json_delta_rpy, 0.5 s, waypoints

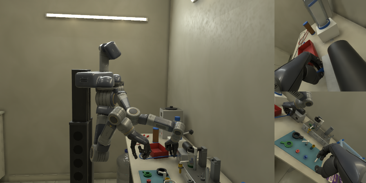R 270 -371 193, 1 0 -100, 99 16 1, 23, tips 15 28 124, 24 66 126, 7 66 125, -10 40 66, -21 40 59. L 497 35 45, 7 -1 -100, 33 -94 3, 7, tips 11 -37 123, 24 -59 126, 6 -59 126, -10 -40 60, -21 -40 55. Base. Camera 274 -1431 622, -2 99 -10, 100 2 2

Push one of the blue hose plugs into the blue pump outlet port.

{"right": {"position": {"x": 1.0, "y": -0.4, "z": -0.5}, "rotation": {"roll": 0.0, "pitch": 0.2, "yaw": 0.0}, "thumb": {"thumb_x": 0.0, "thumb_y": 0.1, "thumb_z": 0.0}, "index": {"index_x": 0.0, "index_y": 0.1, "index_z": 0.0}, "middle": {"middle_x": -0.1, "middle_y": -0.2, "middle_z": 0.0}, "little": {"little_x": 0.3, "little_y": 0.0, "little_z": 0.0}}, "left": {"position": {"x": 14.1, "y": -5.0, "z": 2.8}, "rotation": {"roll": 0.0, "pitch": -1.0, "yaw": -0.6}, "grip": 0.00, "thumb": {"thumb_x": 11.0, "thumb_y": -45.2, "thumb_z": -28.7}, "index": {"index_x": -5.2, "index_y": 27.3, "index_z": -13.1}, "middle": {"middle_x": -1.7, "middle_y": 28.2, "middle_z": -16.7}, "ring": {"ring_x": 0.0, "ring_y": -0.5, "ring_z": -2.7}, "little": {"little_x": -0.3, "little_y": -0.5, "little_z": -2.7}}, "base": {"forward": 0.2, "left": 0.0, "turn_left": 0.0}}
